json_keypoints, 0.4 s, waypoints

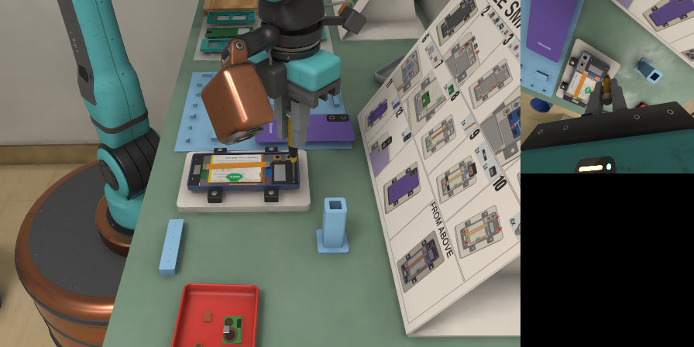R 513 -210 977, 0 0 -100, 90 -43 0, 15. Camera 679 -702 1364, -30 69 -66, 93 37 -3
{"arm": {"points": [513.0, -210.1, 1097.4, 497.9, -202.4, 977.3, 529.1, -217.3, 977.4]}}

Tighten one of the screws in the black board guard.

{"arm": {"points": [513.0, -206.7, 1095.3, 512.2, -196.8, 975.3, 513.3, -216.7, 975.3]}}
